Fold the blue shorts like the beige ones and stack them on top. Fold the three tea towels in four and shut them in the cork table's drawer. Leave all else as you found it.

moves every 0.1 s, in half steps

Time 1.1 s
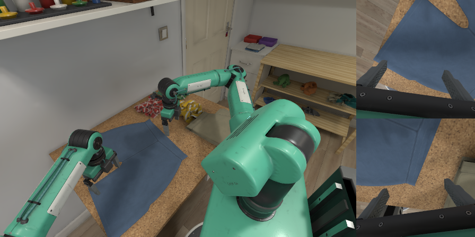C541 R485649405500600500536500593110e566609450 L426654338500600501537499593110e413609247

R501498498 L501498498
B501500496
B502500485
B505499471
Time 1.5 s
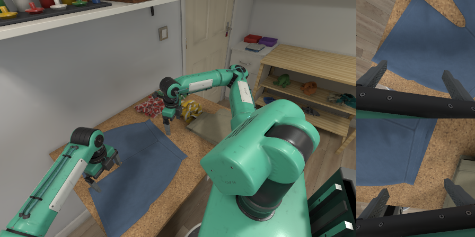C541 R488649407500600500539500592110e568609450 L426654342500600501540499592110e412609249

R502498499 B507499457
B509499446
B510499436
B512498430
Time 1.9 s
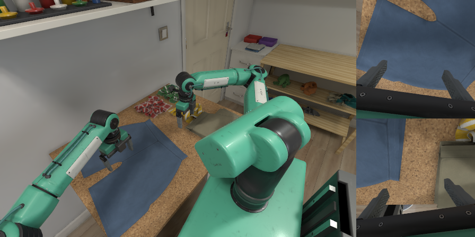C541 R506649418500600500554500584110e590609447 L434654364500600500555499584110e405609273

B512498427
B512498427
L501498496 B511499430
B510499436
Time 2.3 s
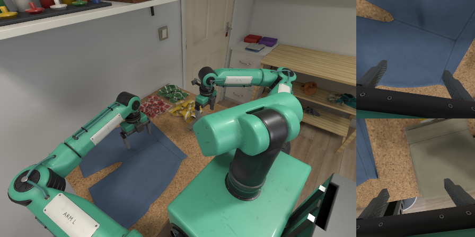C541 R531649427500600500571500571110e619609437 L449654390500600500572500570110e401609308

B509499446
B507499458
B505499471
B503499485
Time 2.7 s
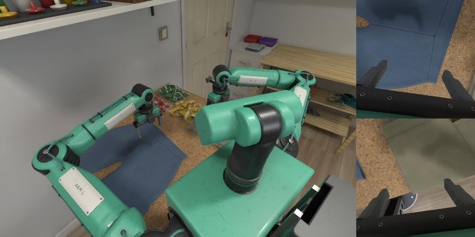C541 R544649430500600500578500562110e636609429 L459654402500600500579500561110e402609329

hold
hold
hold
hold
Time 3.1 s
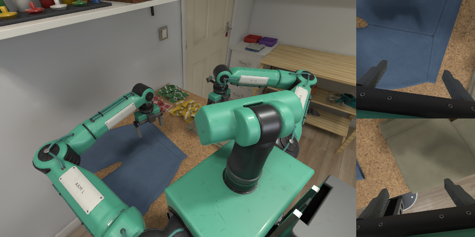C541 R545649430500600500578500562110e637609428 L459654402500600500579499561110e402609330

hold
R456498511500500500495 L455498498503500503495
R413498525500500500489 L411498499507500506489
R391500529 L391502498509500504500
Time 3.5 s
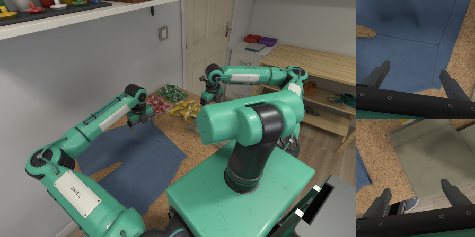C541 R533649434500600499578500562099e628605433 L447654403498600503579500561099e399610326

R397500529500500500495e405468539 L395504499509500506495
R406500527 L403500499509500506500
R410502526502500501494 L409498501509500506494e478500459
R410504526 L408502503511500507500
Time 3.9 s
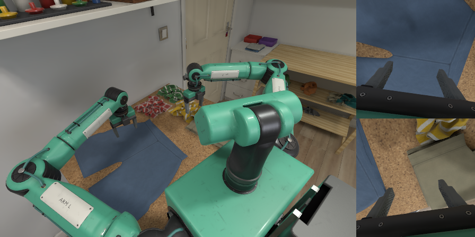C541 R515650439500600499578500562088e608600440 L429655403494599509579499561088e393611315

R412506527502500501495 L408504505510500509495
R415506525 L410506505508500508500
R417506524501500502495 L412504504509500506495
R422508523e422494506 L416504505509500506500
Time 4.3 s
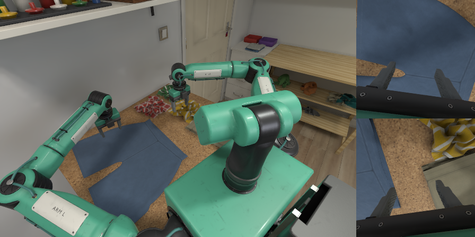C541 R496651445500600500578500562078e590599444 L409656405489598515579500561078e389613308

R424508521502500501494 L420506506511500507494
R428510522 L421508508511500507500
R430512521500498500495 L423508509509500506495e495508488
R433512520 L425508509508500508500e496504491
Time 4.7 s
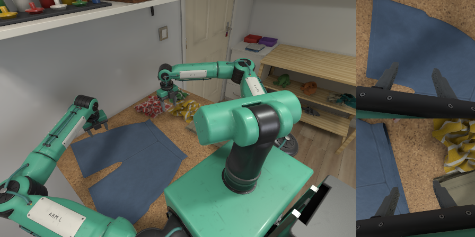C541 R478655450501600499578500563067e573598444 L389658407484596523580499561067e387615303

R435514518501500502494 L427508510508500508494e497508495
R438514517 L431512511509500506500e498514493
R440516517502500501495 L432512513511500507495e499514498
R444516516500500500500 L434512514511500507500
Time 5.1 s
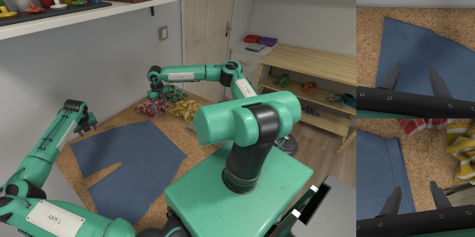C541 R464658454501600500578500563056e559601443 L374661410479593529580499560056e386617301

R446516517499500502494 L436512514509500506494
R448518515 L440512515508500508500
R451520514502500501495 L442514516510500509495
R454520511 L444514516511500507500
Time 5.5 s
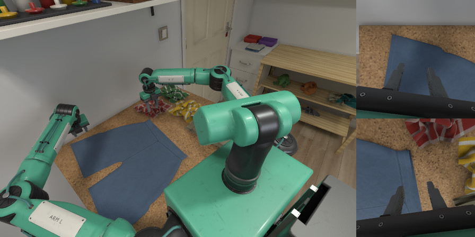C541 R453663457500600500578500563045e546604440 L360665413474590535580500560045e386620302

R456522511 L446518517509500506500
R460532512 L449526520
R464546511 L454538519e512516534
R466560510 L456554517
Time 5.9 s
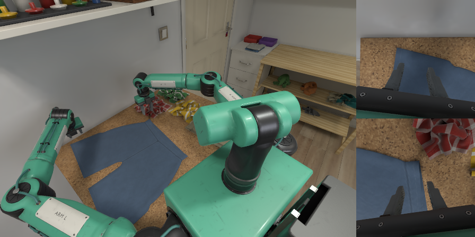C541 R445670460501600500578500563045e536609436 L350671417472589537580500560045e388623306

R469572508 L458564518
R471582507 L460574518502500501500
R476580506 L466572518
R487550503 L480544511
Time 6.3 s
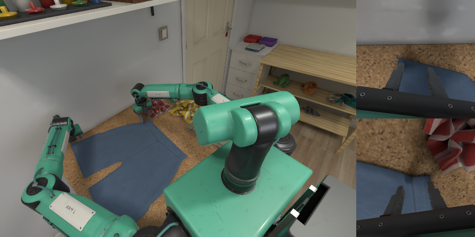C541 R437688461501600500578500563045e527620432 L340688421472588538580500560045e391631314

R498514499 L495512503
hold
hold
hold
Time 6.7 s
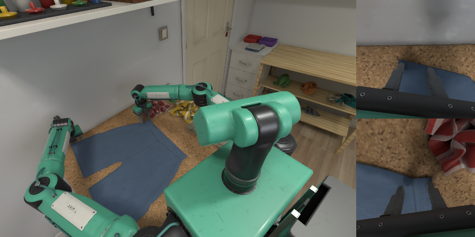C541 R437689461500600500578500563045e526621432 L340688421472588538580500560045e392632315

hold
R504498499 L504496499
L506494500
hold
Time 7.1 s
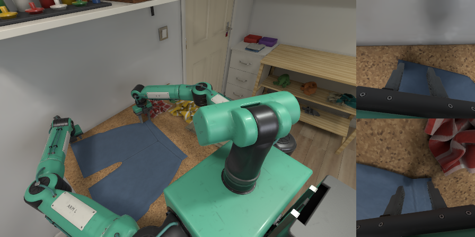C541 R437689461500600500578500563045e526621432 L340688421472588538580500560045e392632315

hold
hold
R504504499 L502504501
R504510501 L502508501
R502514501 L499512502
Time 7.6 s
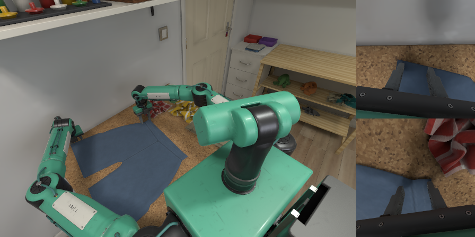C541 R438690462500600500578500563045e526622432 L340689422472588538580500560045e392633315

R500512500 L499512502
R502512501 L501512502
R502512501 L501512502
R502512501 L501512504
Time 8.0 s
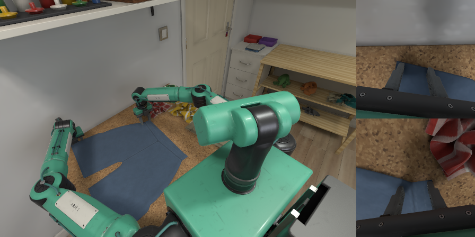C541 R437693462500600500578500563045e525624431 L339692422472588538580500560045e393635317

R502512501 L499512502
hold
hold
R502508501 L502502501
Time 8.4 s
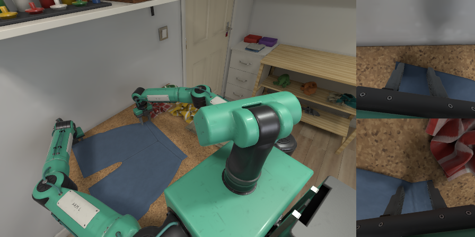C541 R437694462500600500578500563045e525624431 L339693423472588538580500560045e394635318

hold
R502508501500500500490 L502502501500500500490
R499508498500500500490 L504502501500500500490
R496508493499500502495 L509502504498500499496
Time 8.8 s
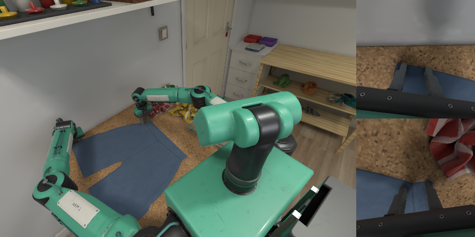C541 R437694462501600500578499562032e524625431 L339693423471588538580500560032e394636318

R492508490 L511502507
R492508490500498500492 L513502507501500498492
R490508489 L513502507
R492508490498500501493 L511500505500500500494
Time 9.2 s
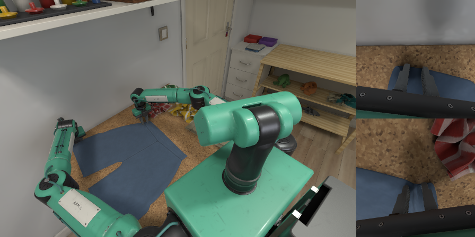C541 R435694461501600501578499563018e523625430 L341693424472588537580500560018e395636319

R492508490 L513500506
R494508490499500502493 L511500505501500498493
R492508490 L509502504e508494510
R492508490498498501495 L507502504500502500496e508496510
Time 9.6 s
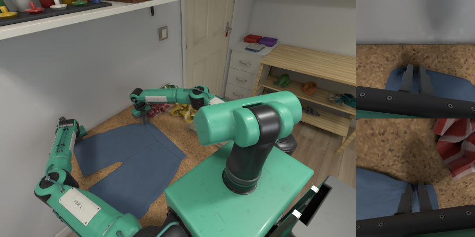C541 R435694461501600501578499562008e522625429 L342693425472588537580500560005e395635320

R494508490 L507502504500502500500
R494508490 L504502501500500500504
R494508490499500502500 L504502501
L502500499500500500497
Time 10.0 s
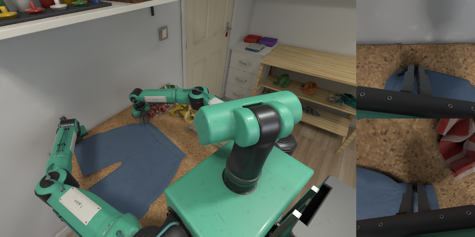C541 R434694460501600501578499562008e521625429 L343693426471588538580500560005e395634320

R498508493498500501496
L502502501
R498508493
hold
hold
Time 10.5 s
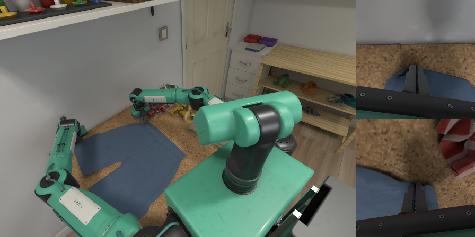C541 R434694460501600501578499562003e521625428 L343693426471588537580500560002e395635320

hold
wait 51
R499494496501498504500 L508482494
R499478496503498505500 L512464487501498498500
R501466496505500505500 L515450483
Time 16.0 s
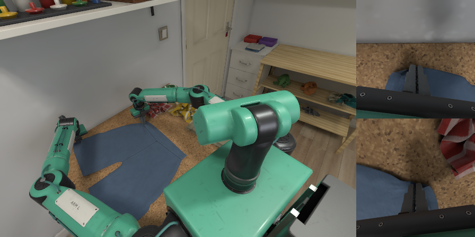C541 R433692460499600502578499563003e523623430 L344691425472588537580500561002e394633318

R503462495505500505500 L518446480500498500500
R507466496505500505500e511474507 L518446480
R507472496505500505500e511478507 L518448478
R508472494 L518446478
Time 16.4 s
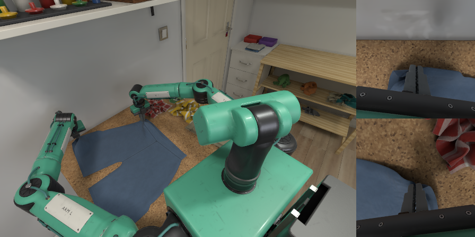C541 R434685459496600506578500563003e527617432 L347680421472588537579500561002e390628311

R511474489503500503500 L521446475
R512472487503500503500 L522444473
R512474487503500503500 L524444471
R512476485503500503500 L524446471e492470475
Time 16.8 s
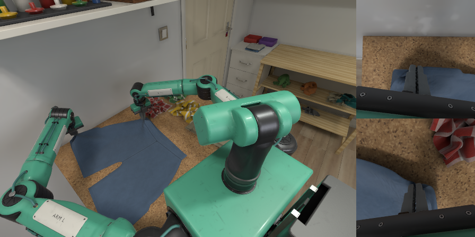C541 R436679456494599508578500563003e531613434 L352667414472588537579500561002e387623304

R514478485503500503500 L524446471
R516478486503500503500 L527448470499500502500
R514476485503500503500 L527450468
R514476485503500503500 L528452466
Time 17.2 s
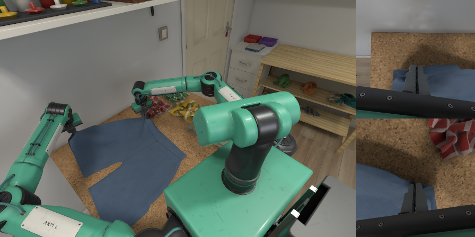C541 R439675453491599511578500563003e536609436 L357656408471588537579500561002e385617297

R512476485503500505500 L528454466502500501500
R514476485505500505500 L530454464
R514476485505500503500 L531456463
R515478483505500503500 L533456461502500501500
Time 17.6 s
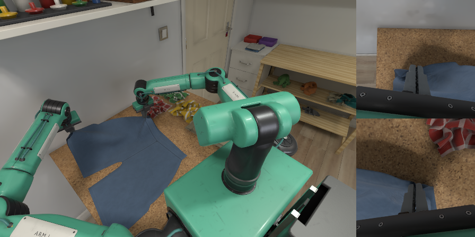C541 R441670450488598515578500563003e541606438 L363647400471588538579500561002e383614289

R517478484505500503500 L535458460
R517476482505500503500 L534460457499500502500e497484466
R517478482505500505500 L536460458499500502500e498480468
R517478482505500505500 L538462456501500502500e498484467
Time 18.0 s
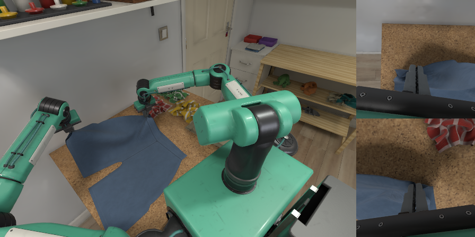C541 R444666446485597519578500563003e545601439 L371639391470587539579500561002e382610280

R517480482503500503500 L536466458
R511486489 L522478473
L509492490
R502500501500500500500
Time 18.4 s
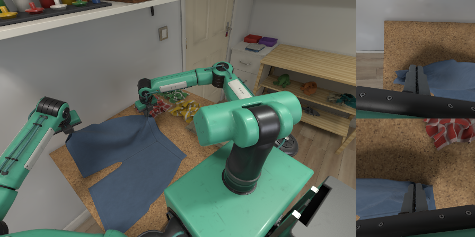C541 R446663444484597520578500563003e548600439 L374635387469586540579500561002e382609275

hold
hold
R502496499
hold
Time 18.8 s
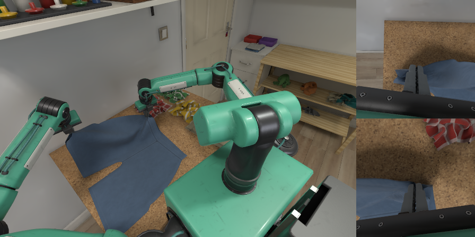C541 R446663445484597520578500563003e548600439 L374635387469587540579500561002e382609275

hold
hold
hold
hold
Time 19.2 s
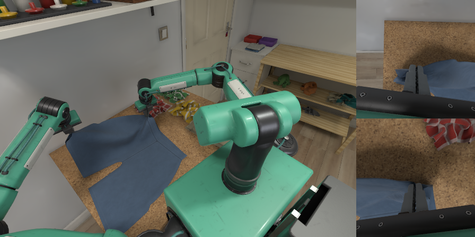C541 R446663445484597520578500563003e548600439 L374635387469587539579500561002e382609275

hold
hold
hold
hold
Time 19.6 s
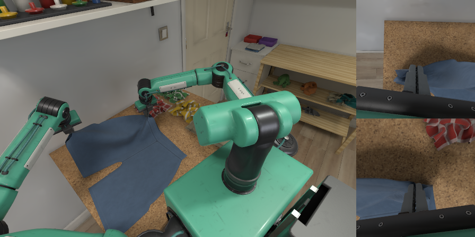C541 R446663445484597520578500563003e548600439 L374635387469587540579500561002e382609275

hold
hold
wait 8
R504496499510500509500 L503494497505500505500
R509494498519500515500 L503492495512500509500
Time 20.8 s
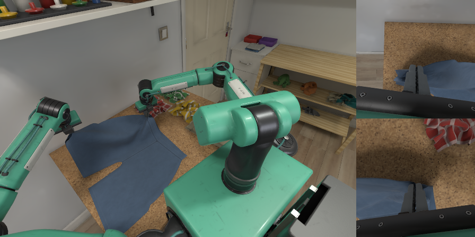C541 R446663445480595524578500563003e549599439 L374635387467585542579500561002e382609275

R511492497522500518500 L504492493514500510500
R511492499520500518500 L504492493514500510500
R510494501521500516500 L503494497513500512500
R510494501521500516500 L503494497513500512500
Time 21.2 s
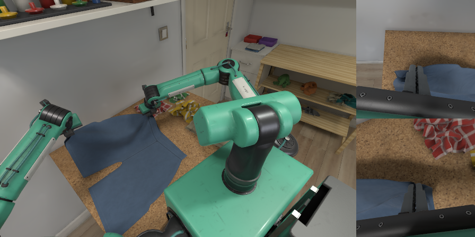C541 R448662445471588537578500563003e555597441 L375634385462578549579500561002e382611269

R509492498522500518500 L503494495514500510500
R511492499522500518500 L504492493514500510500
R511492499520500518500e514494502 L504492493513500512500
R511492499521500516500 L503492495513498512500
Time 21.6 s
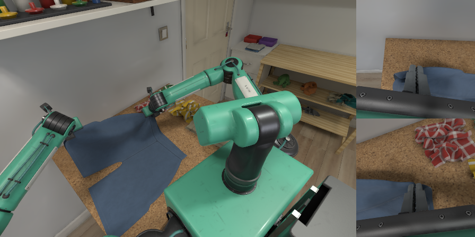C541 R449661444458575552578500563003e559595441 L375633384455569558579500561002e382613264

R511492499521500516500 L503492495513500512500
R509492498521500516500 L503492495512500509500
R507494498514500510500 L503494497509500506500
R504496499
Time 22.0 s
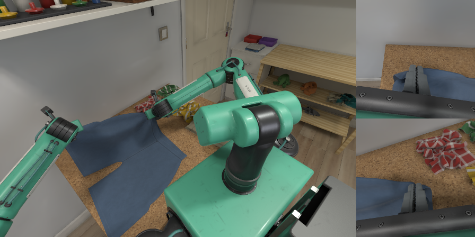C541 R450660444452564560578499563003e561596442 L375632384452561562579500561002e382615261

hold
hold
hold
hold
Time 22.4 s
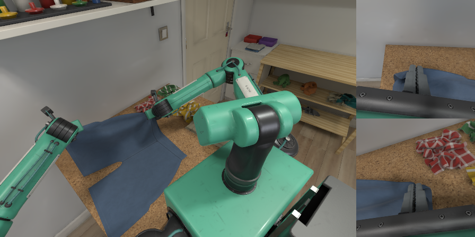C541 R450660444452564560578499563003e561596442 L375632384452561562579500561002e382615261

hold
L502496499 B496500500
B486500500
B471500500
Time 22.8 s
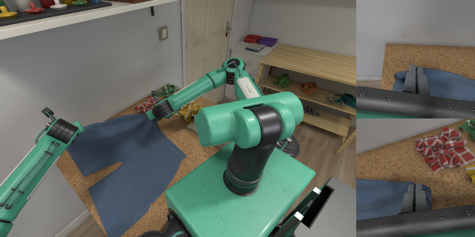C541 R452661442452565560578499563003e562596440 L377633381452562562579500561002e383615259

B458499500
B448499500
B442500500
B439500500
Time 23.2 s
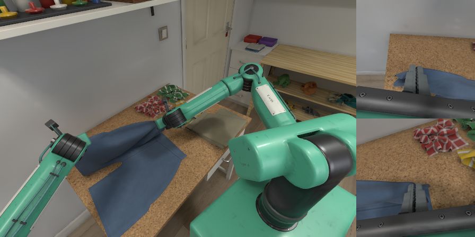C541 R465659426452564560578500563003e576596424 L390632365452561562579500561002e397615242

B440499500
B445499500
B454500500
B465500501
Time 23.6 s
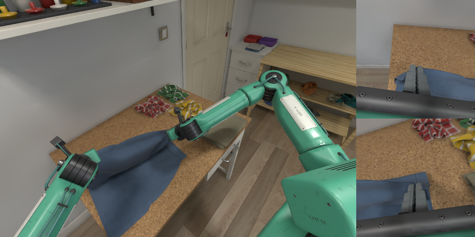C541 R480659407452564560578499563003e590596405 L405632346452561563579500561002e411615224

B479500501
hold
hold
hold
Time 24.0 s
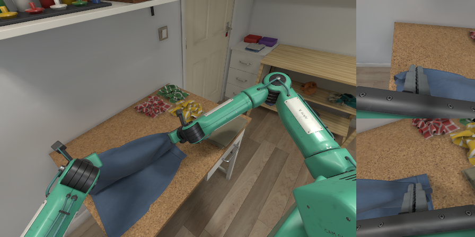C541 R483660403452564560578499563003e593596401 L407632343452561562579500561002e415615220

hold
hold
hold
hold
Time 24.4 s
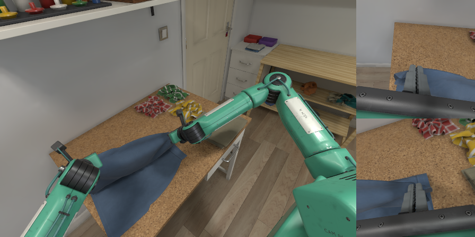C541 R483659403452564560578499563003e593596401 L408632342452561562579500561002e415615219

hold
hold
hold
hold
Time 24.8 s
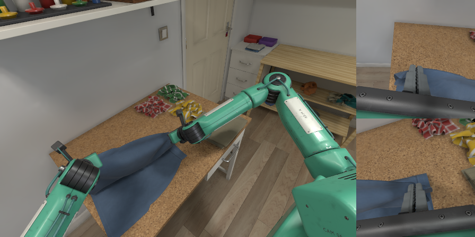C541 R483660403452564560578499563003e593596401 L408632342452561562579500561002e415615219

hold
hold
hold
hold
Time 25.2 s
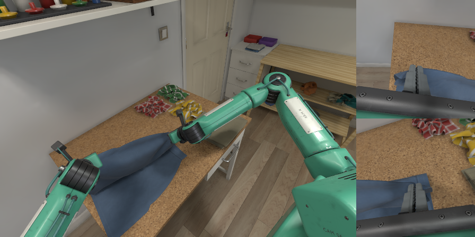C541 R483660403452564560578499563003e593596401 L408632342452561562579500561002e415615219

hold
hold
hold
R510506494503500503500 L517510482503500503500
